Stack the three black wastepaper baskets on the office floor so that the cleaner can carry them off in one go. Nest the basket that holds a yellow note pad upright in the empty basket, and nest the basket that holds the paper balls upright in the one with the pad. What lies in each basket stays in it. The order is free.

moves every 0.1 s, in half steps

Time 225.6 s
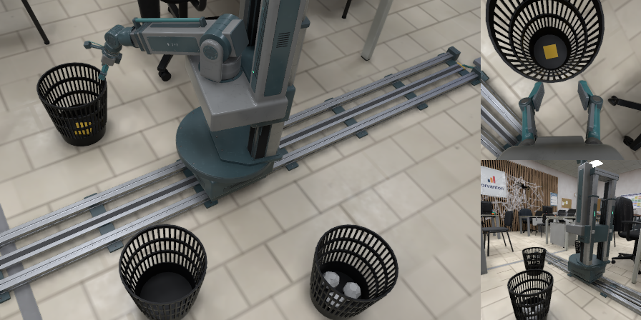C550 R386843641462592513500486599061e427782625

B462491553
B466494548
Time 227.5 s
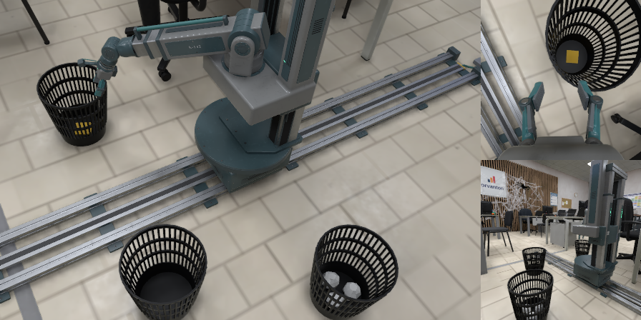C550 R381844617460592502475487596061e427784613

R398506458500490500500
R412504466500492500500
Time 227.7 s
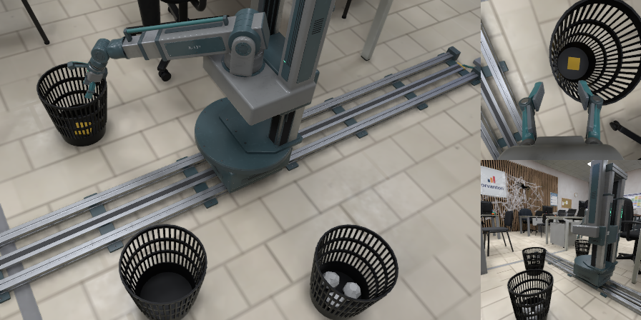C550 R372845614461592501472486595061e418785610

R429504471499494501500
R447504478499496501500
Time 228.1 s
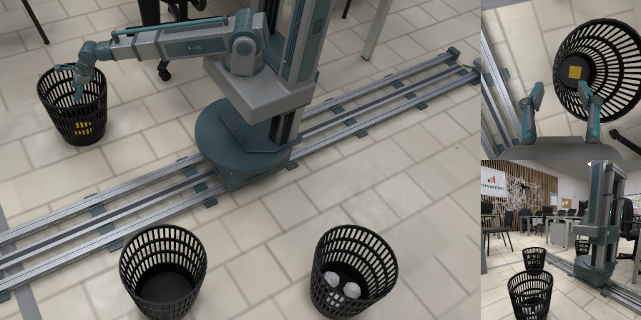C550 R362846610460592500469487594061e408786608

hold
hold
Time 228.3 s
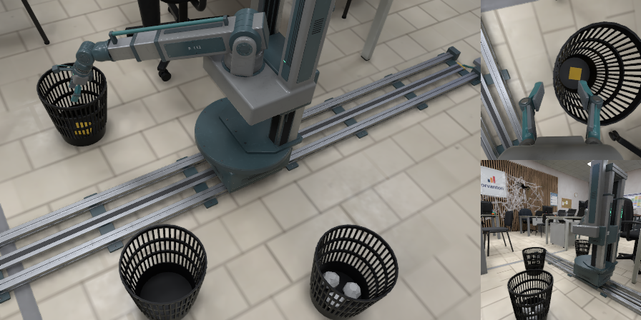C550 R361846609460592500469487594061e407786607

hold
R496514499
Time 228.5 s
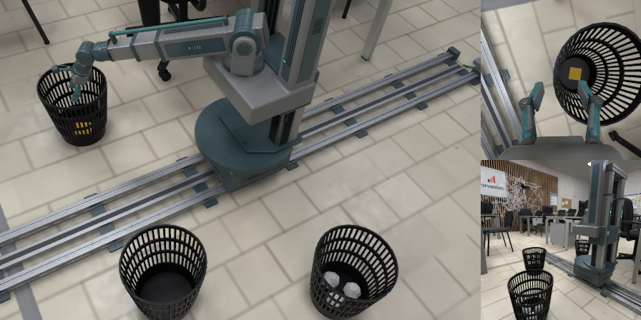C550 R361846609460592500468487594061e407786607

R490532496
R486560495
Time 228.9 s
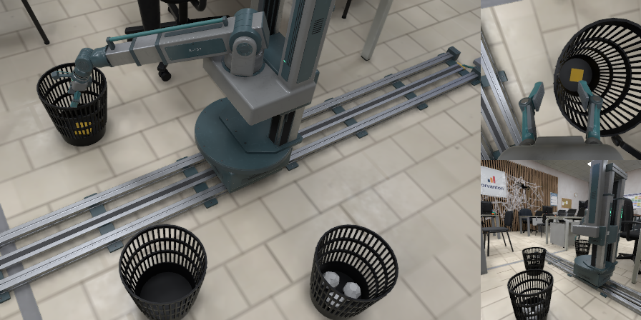C550 R358855608460592500468487594061e405793607

R490588496
R496578499
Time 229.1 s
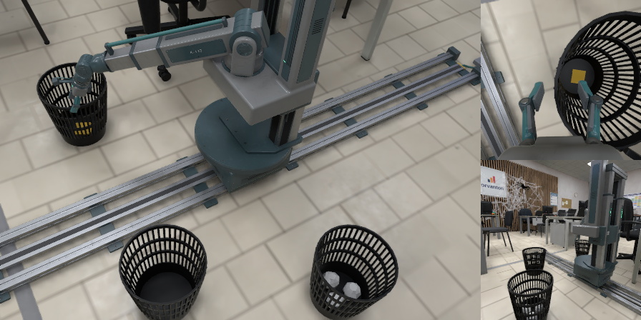C550 R357862608460592499468487594061e403799607

R500566500500500500460
R500550500500500500460
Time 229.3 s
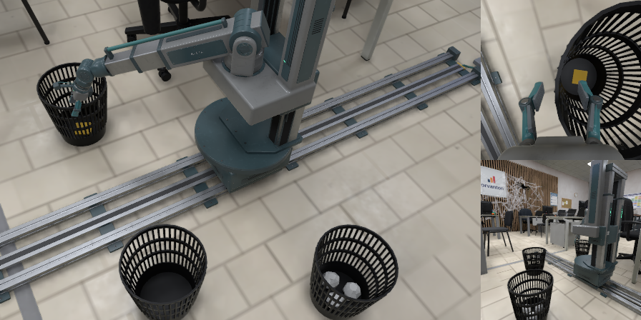C550 R357868608460592499468487594061e403804607

R500536500500500500460
R500520500500500500460
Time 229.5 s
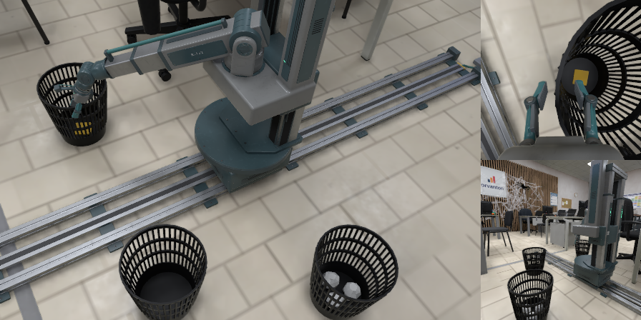C550 R357871608460592499468487594044e402807607

R500510500500500500460
R500504500500500500463
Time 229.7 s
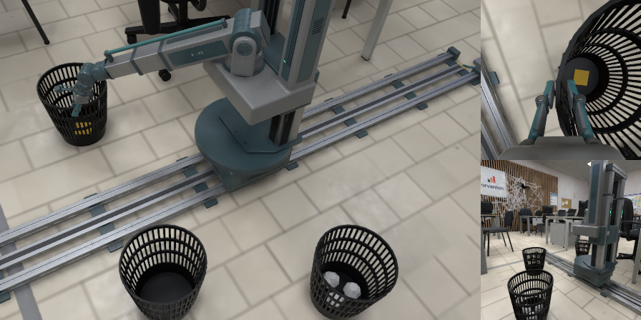C550 R357871608460592499468487594021e402808607

hold
hold
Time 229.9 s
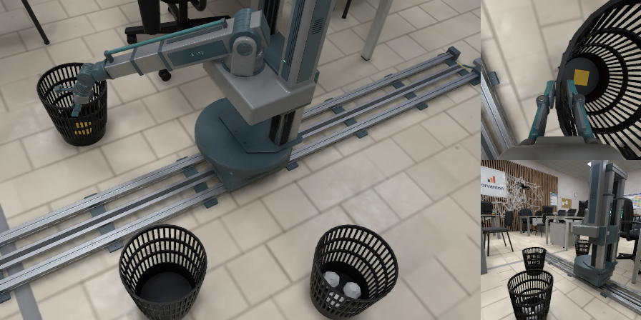C550 R357871608460592499468487594019e402808607

hold
hold
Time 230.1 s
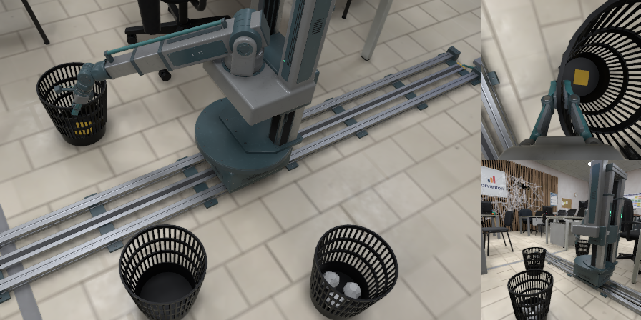C550 R357871608460592499468487594008e402808607

R500500500
hold
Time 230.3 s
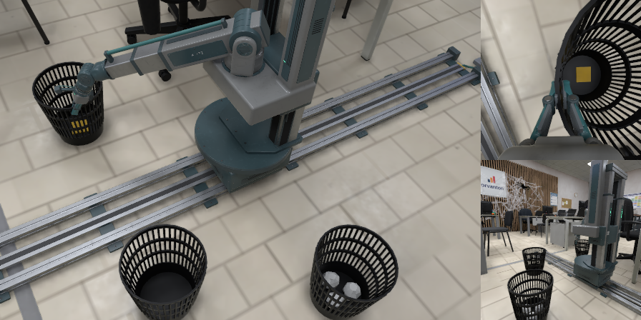C550 R357871608460592499468487594005e402808607

hold
hold
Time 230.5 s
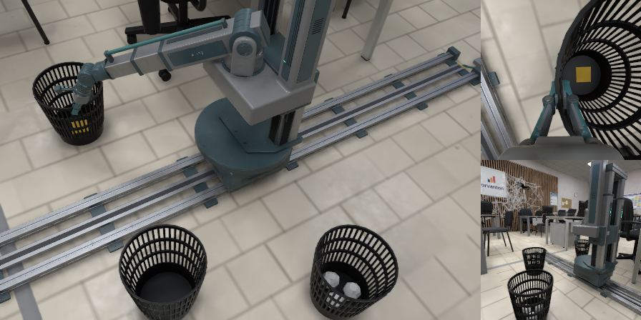C550 R357871608460592499468487594005e403808607

R500486500
R501472499
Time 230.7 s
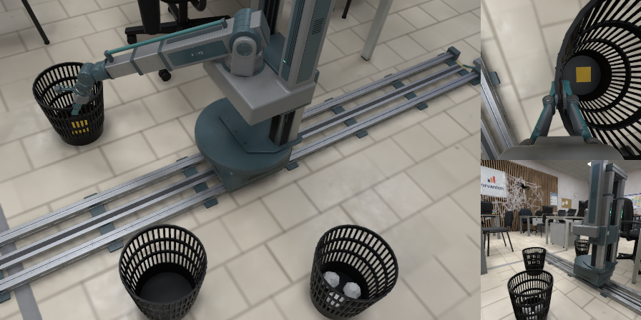C550 R358871608461592498468488594005e403808607

R500448497
R501432496
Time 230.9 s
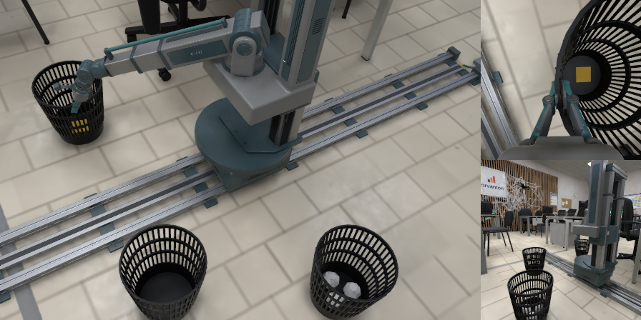C550 R358867608461592498468488594005e402805607

R504418490
R505414483
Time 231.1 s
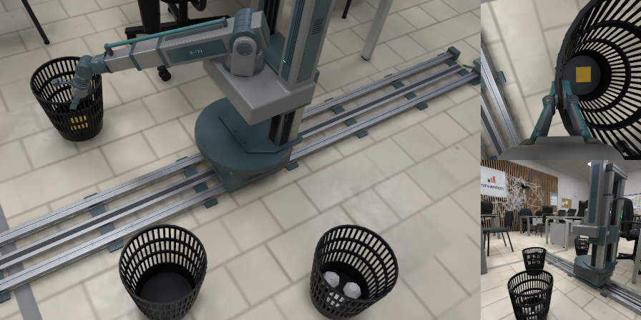C550 R358860607461592498468488594005e403800607

R506426481
R505444483
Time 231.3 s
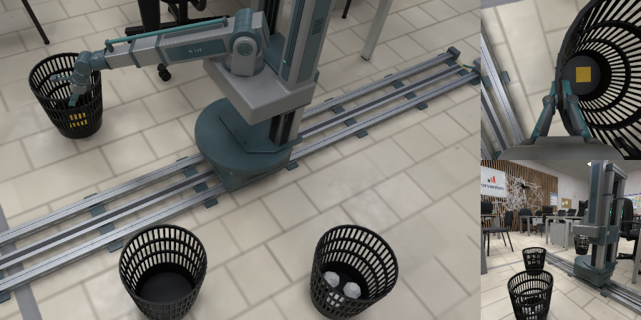C550 R358855606461592499468488594005e404794605

R504466490
hold
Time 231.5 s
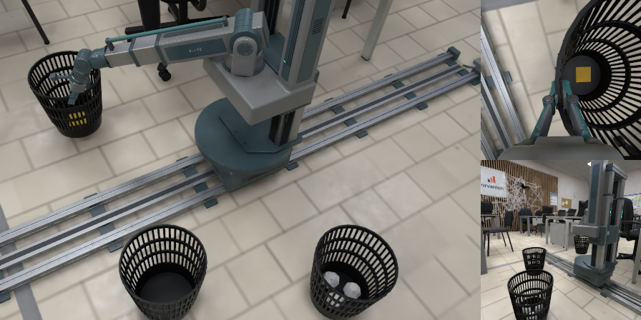C550 R359852604461592498468488594005e404791604

hold
hold
R500498500504500501500
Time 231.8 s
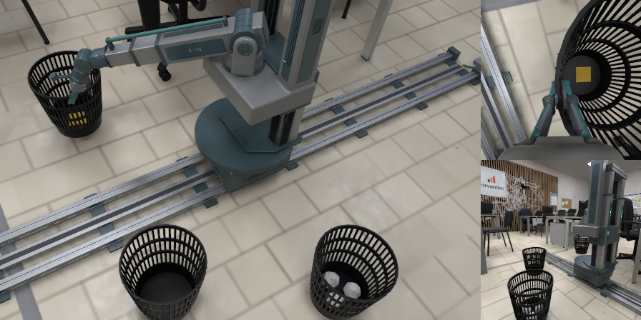C550 R359851604461592498468488594005e404791604

hold
R500498500506500503500
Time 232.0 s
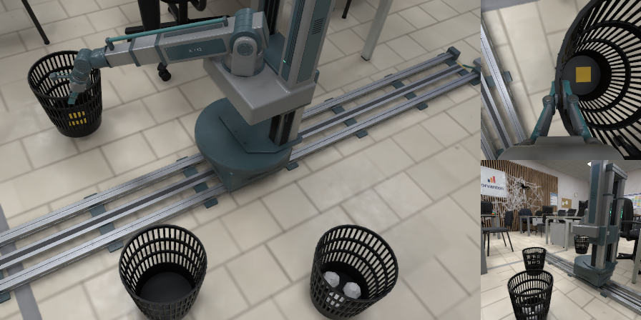C550 R359851604461592499468488594005e404791604

hold
hold
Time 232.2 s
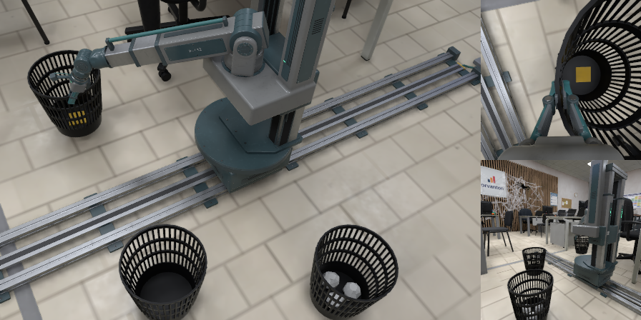C550 R359851604460592499468487594005e405791604

hold
R505488488501498501500
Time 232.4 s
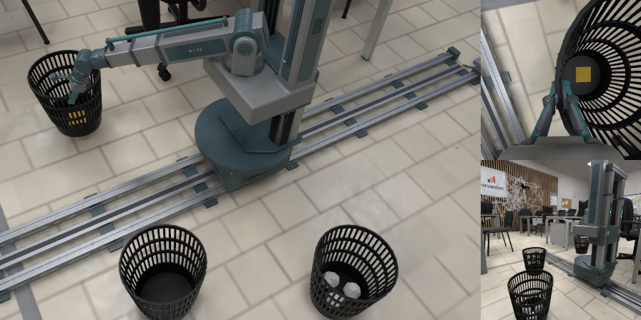C550 R359851604460592500468487594005e405791603

R509478473501496501500
R519462450501492501500
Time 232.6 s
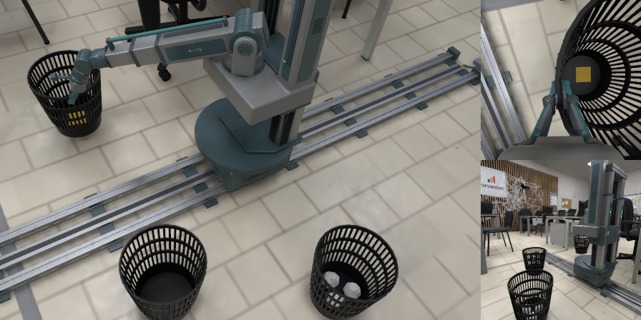C550 R359850603460592499467487593005e405790603

R525450431503490503500
R536438411503486503500
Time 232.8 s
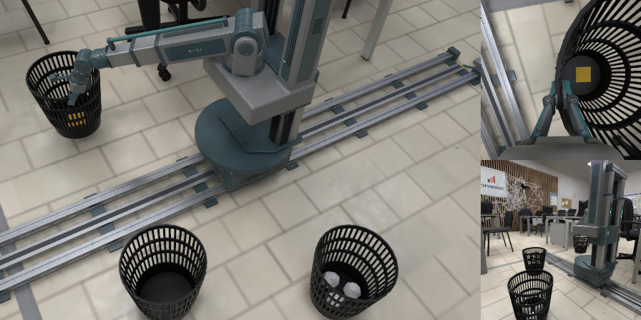C550 R361847598460592498465487593005e407787599

R542428398502484504500
R549420387499482504500
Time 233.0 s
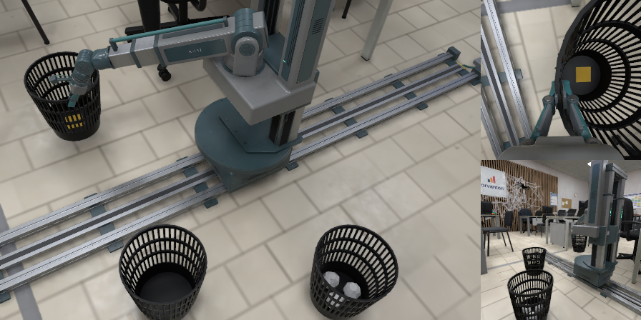C550 R364841590460592496461487591005e411782593

R554418384497480503500
R557416384497480503500
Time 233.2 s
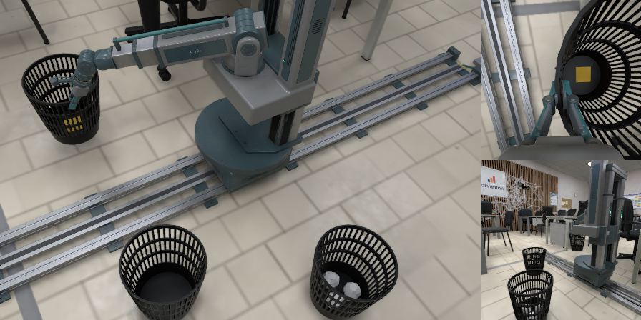C550 R368835581460591493456487589005e415777587

R561418385499480504500
R562416388499480504500
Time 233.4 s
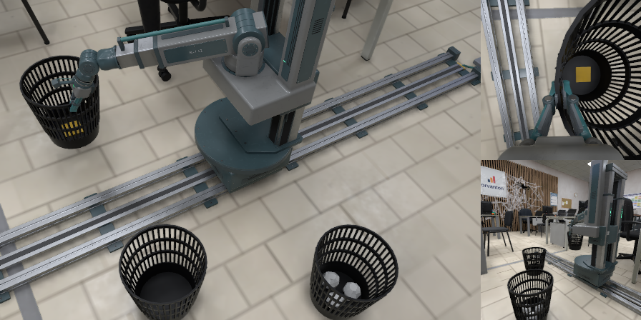C550 R373828571460591490452488587005e420771580

R566418389500480503500
R567418391500478503500
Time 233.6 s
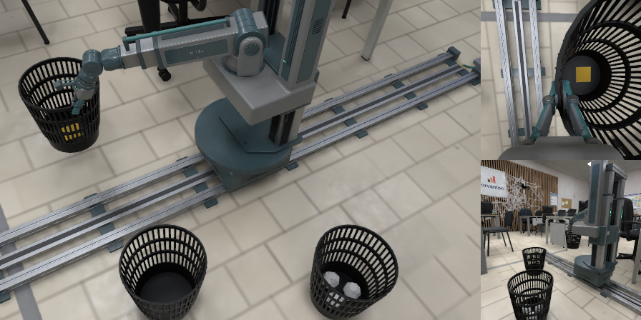C550 R378822562460591487447488584005e425766574

R572420392501478501500
R574422392501478501500
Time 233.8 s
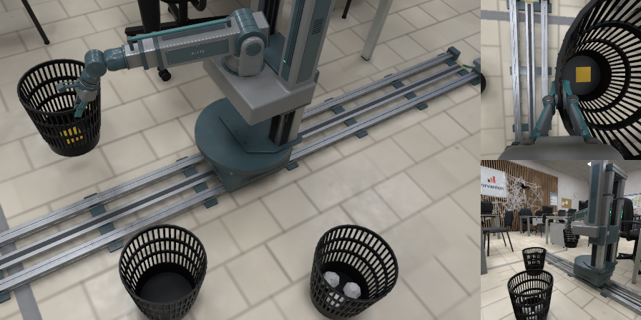C550 R383815553461591485442488580005e429760569

R577424392501478501500
R579428390500476503500
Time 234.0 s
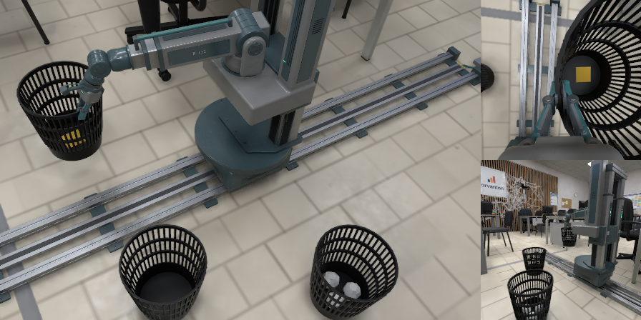C550 R390809544462591483437488577005e434755563

R583432389500476503500
R586438389500476503500
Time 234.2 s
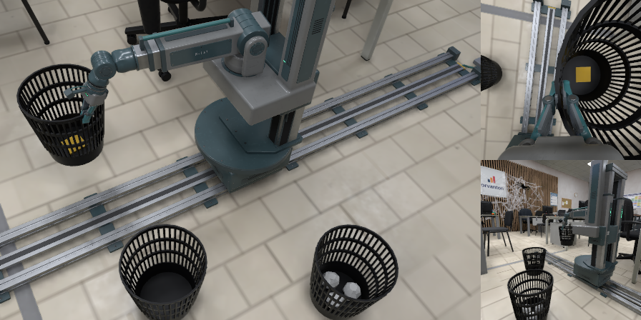C550 R394805538463591481433488574005e440751557

R587440390501474501500
R590444390501474501500
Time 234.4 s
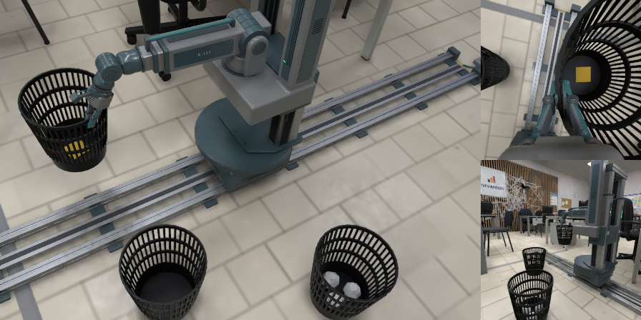C550 R401800528464591479429488569005e445747551

R593448390501472501500
R594454388500472503500
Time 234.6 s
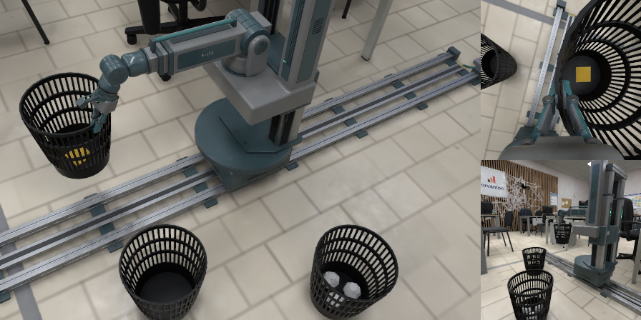C550 R410794517467591476423488562005e450743545

R596458390499472501500
R598462389499472501500
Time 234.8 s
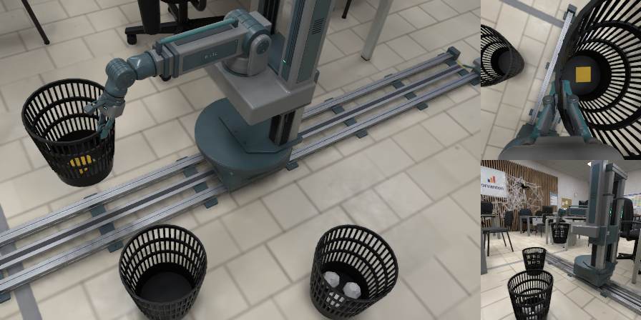C550 R418791508469591473418488556005e455741539

R601466389500472500500
R603468391500472503500
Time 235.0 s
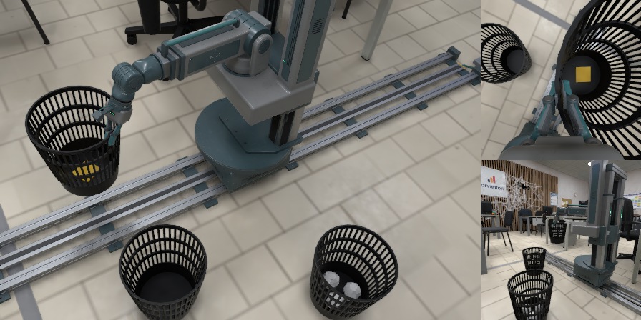C550 R424789501471591471415489551005e461738533

R604474392500472503500
R607478395500472503500
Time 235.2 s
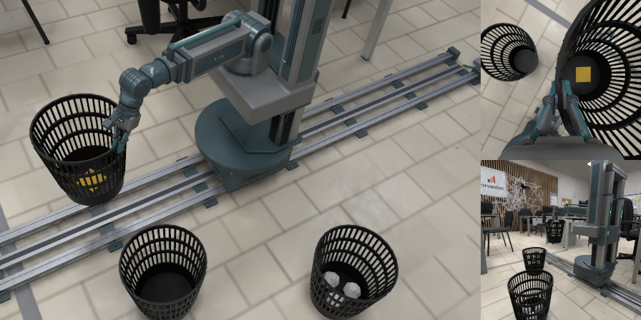C550 R435786490473591469410489543005e466737527

R610482395500472500500
R613486397500472500500
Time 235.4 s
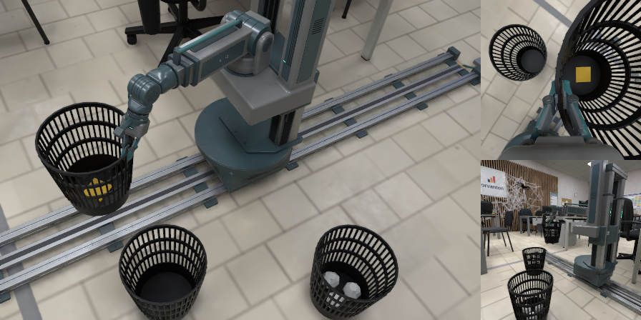C550 R443784482476591467407489536005e472735521

R614490399500472500500
R619494403500472503500
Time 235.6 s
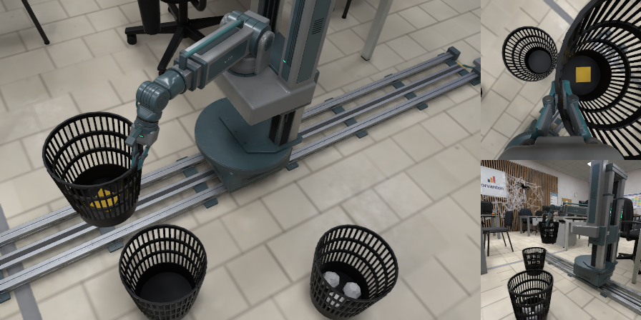C550 R452783473479591465405489528005e477735514

R622496405500472503500
R623498410500474503500
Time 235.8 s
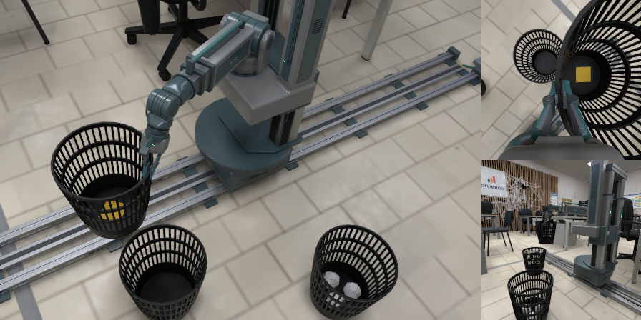C550 R460783467481591464403489523005e484734508

R625500414499474501500
R628502416499474501500
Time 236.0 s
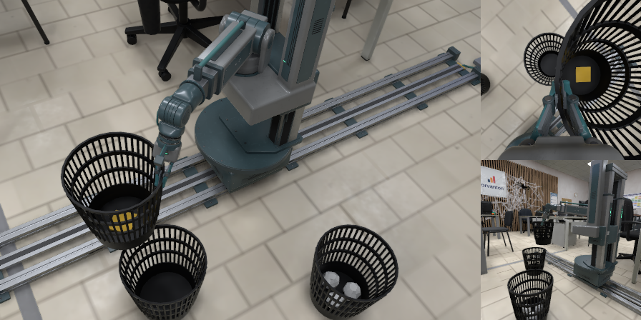C550 R472783458484591462402489514005e490734503

R629504421500474500500
R627508429500476500500
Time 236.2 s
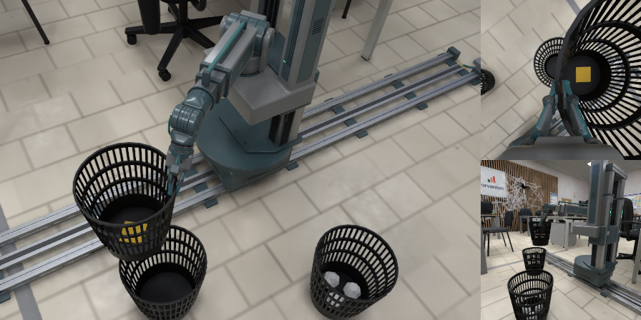C550 R480783453487591461401489508005e497735497

R622514438500478500500
R604522451499480501500
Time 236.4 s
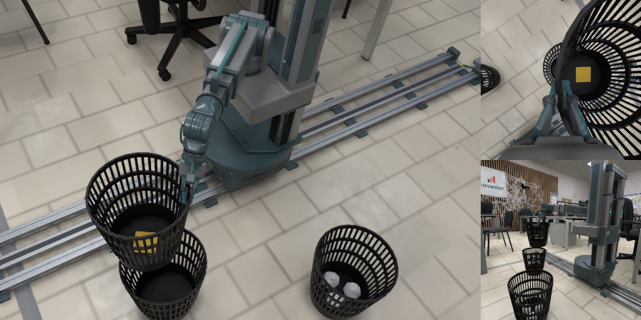C550 R493785446491591461401490500005e504735493

R585528461500484503500
R558530475
